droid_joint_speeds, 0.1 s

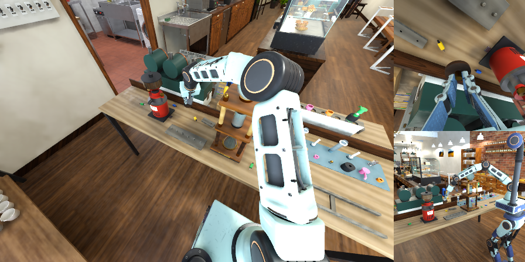R joints -30 51 32 73 -41 38 27, 527 544 188, 32 33 -88, -72 69 0, 15. Torso joints 385. Base. Head 30 52. Camera -14 173 715, 54 31 -79, 49 -87 0

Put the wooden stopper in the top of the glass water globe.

[0.47, -0.43, 0.35, 0.31, 0.28, 0.16, -0.52, 0.95, 0.000, 0.000, 0.000, 0.00, 0.00, 0.00]
